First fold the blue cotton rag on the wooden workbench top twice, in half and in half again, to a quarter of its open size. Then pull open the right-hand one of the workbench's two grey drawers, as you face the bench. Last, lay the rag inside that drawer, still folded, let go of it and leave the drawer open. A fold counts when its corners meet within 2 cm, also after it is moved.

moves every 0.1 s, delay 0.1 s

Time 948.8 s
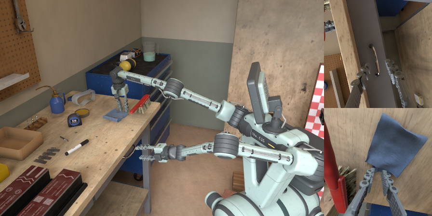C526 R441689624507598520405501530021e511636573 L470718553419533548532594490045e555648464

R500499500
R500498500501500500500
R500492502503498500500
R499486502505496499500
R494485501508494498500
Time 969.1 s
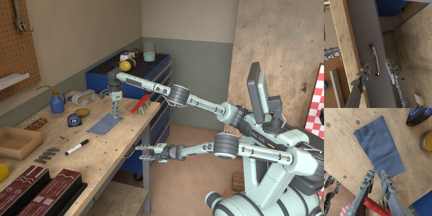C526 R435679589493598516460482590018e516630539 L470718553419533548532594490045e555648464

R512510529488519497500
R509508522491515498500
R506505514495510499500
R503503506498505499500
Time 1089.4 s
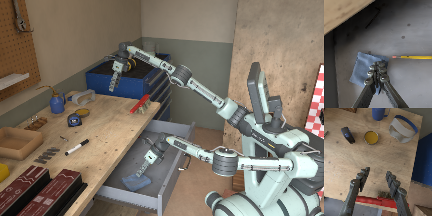C526 R430652620467594509526499597050e520620573 L470727524447585505543522588000e554659455

L501487504
L501487510
L502487515
L502488515
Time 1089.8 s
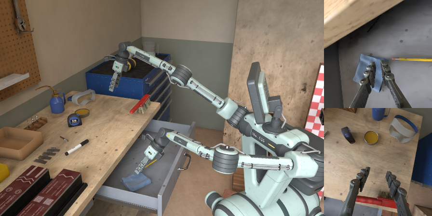C526 R430652620467594509526499597050e520620573 L470721526447585505543522588022e554657456

L501490512
L501494508
hold
hold
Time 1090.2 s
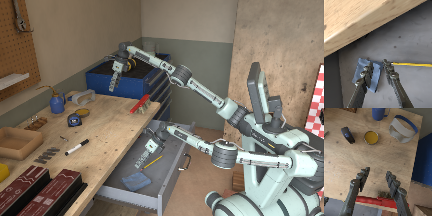C526 R430652620467594509526499597050e520620573 L471717531447585504543522588030e554655461

hold
L500501499502502500487
L499503498504505499500
L499504496507508498500
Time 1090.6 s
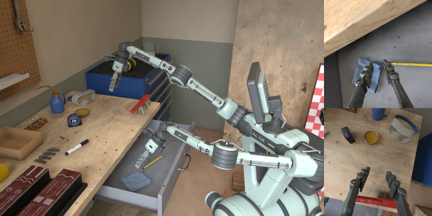C526 R430652620467594509526500597050e520620573 L471717531447585507545520587030e554655459

L500505496510510498500
L500505496511510498500
L500506497510509497500
L499505498507507498500
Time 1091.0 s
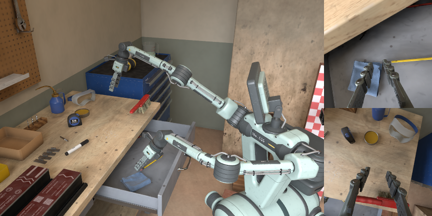C526 R430652620467594509526499597050e520620573 L471720529453584527557506582029e554661449

L499504498505505499500
L500505499e501505495
L500507499e500502499
L501509500e500502500
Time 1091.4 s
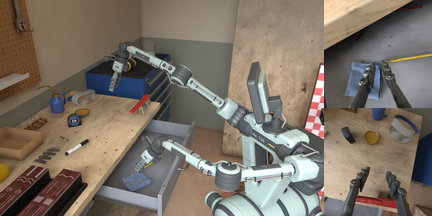C526 R430652620467594509526499597050e520620573 L471722528456583535562501578017e555666444

L501509500
L500508500
L500507500
L500504500
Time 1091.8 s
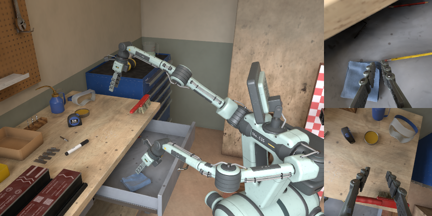C526 R430652620467594509526499597050e520620573 L471726528456583535562500578017e555668444

hold
hold
L500500500500501500483
hold
hold
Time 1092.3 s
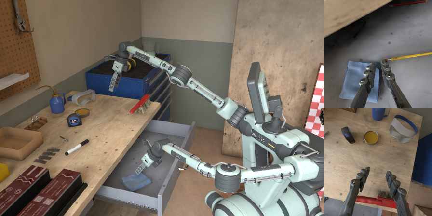C526 R430652620467594509526499597050e520620573 L471726529456583535563501578017e555668444

hold
hold
hold
hold
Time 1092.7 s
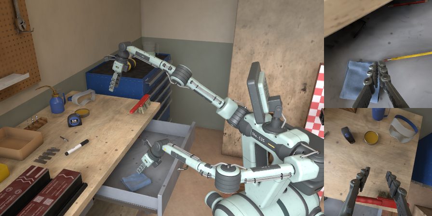C526 R430652620467594509526499597050e520620573 L471726528456583535563501578002e555668444

hold
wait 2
L500500501
hold
hold
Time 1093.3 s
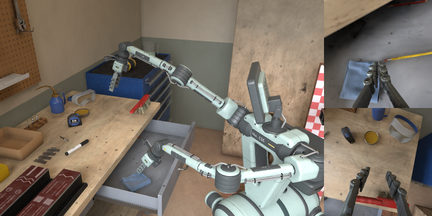C526 R430652620467594509526499597050e520620573 L471726529456583535563501578001e555668445

hold
L500499500
L499498501
L499497501
L499497502
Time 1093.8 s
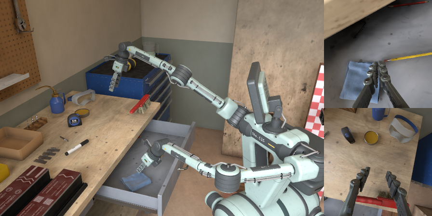C526 R430652620467594509526499597050e520620573 L471726529456583535563500578001e555668445

L499498502
L499498501
hold
hold
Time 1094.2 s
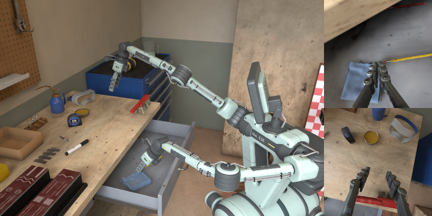C526 R430652620467594509526499597050e520620573 L470725530456583535563501578001e555668446

hold
L499500501
L498500502
L497500502
L497500502
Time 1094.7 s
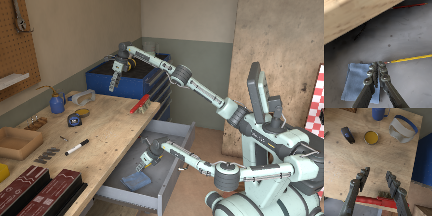C526 R430652620467594509526499597050e520620573 L470725530456583535563501578001e554668446

L497501503
L497503503
L498504501
L500503500
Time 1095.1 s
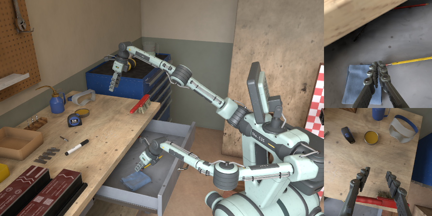C526 R430652620467594509526499597050e520620573 L468725531456583535563500578001e554669448

L500502500
L500502500
hold
hold
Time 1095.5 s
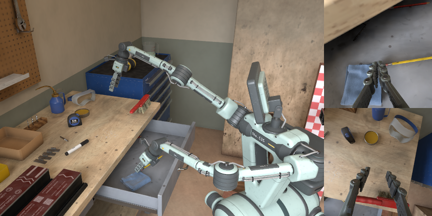C526 R430652620467594509526499597050e520620573 L468726531456583535563500578001e554669448

hold
L500499500500500500512
hold
L500498500
L500498500
L500498499
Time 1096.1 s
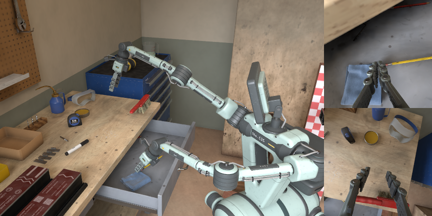C526 R430652620467594509526499597050e520620573 L468726531456583535563501578001e554669448

L500497499500500500515
L500494500
L500491500500500500521
L499488501
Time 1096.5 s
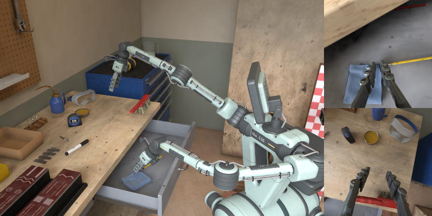C526 R430652620467594509526499597050e520620573 L468724531456583535563500578017e554668448

L499486501
L500486502
L500488503
L500493503e500493503
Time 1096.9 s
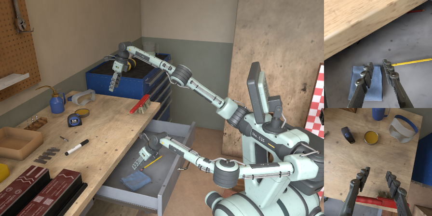C526 R430652620467594509526499597050e520620573 L468719531456583535563501578030e554666449

L500497502
hold
L500499500
hold
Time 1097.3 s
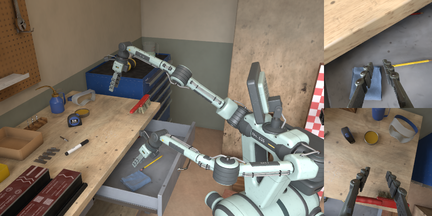C526 R430652620467594509526499597050e520620573 L468717532456583535563501578030e554664449

hold
L503492499501499501530
L506482497502497503500
L510473495503496504500
